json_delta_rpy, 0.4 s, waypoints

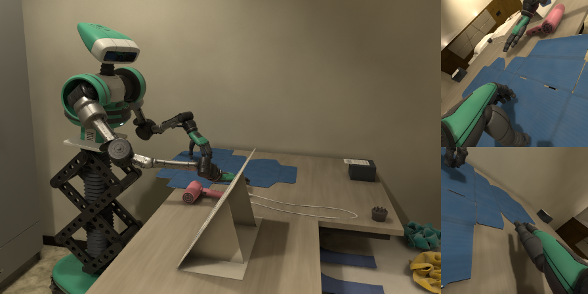R 644 -127 791, 15 25 -96, 55 78 29, 31, tips 55 104 75, 27 144 97, 5 155 101, -18 145 97, -39 120 88. L 436 148 846, 1 0 -100, -88 48 0, 80, tips 15 0 124, 21 -94 126, 4 -94 125, -12 -95 122, -28 -96 107. Base. Camera 939 -1777 1462, -19 94 -27, 98 21 3

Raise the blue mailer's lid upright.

{"right": {"position": {"x": 2.6, "y": 0.4, "z": -0.6}, "rotation": {"roll": 0.5, "pitch": -0.6, "yaw": 0.8}, "thumb": {"thumb_x": 0.1, "thumb_y": 0.0, "thumb_z": 0.0}, "middle": {"middle_x": 0.0, "middle_y": -0.5, "middle_z": 0.5}, "ring": {"ring_x": 0.0, "ring_y": -0.6, "ring_z": 0.8}, "little": {"little_x": -1.1, "little_y": 2.5, "little_z": -3.4}}, "left": {"position": {"x": -6.0, "y": -25.3, "z": -33.0}, "rotation": {"roll": -0.2, "pitch": -0.5, "yaw": -0.8}, "thumb": {"thumb_x": 0.1, "thumb_y": 0.6, "thumb_z": -0.1}, "index": {"index_x": -0.1, "index_y": 0.5, "index_z": -0.2}, "middle": {"middle_x": 0.0, "middle_y": 0.5, "middle_z": 0.0}, "ring": {"ring_x": 0.0, "ring_y": 0.2, "ring_z": 0.0}, "little": {"little_x": 0.0, "little_y": 0.2, "little_z": 0.1}}, "base": {"forward": -0.1, "left": 0.0, "turn_left": 0.0}}
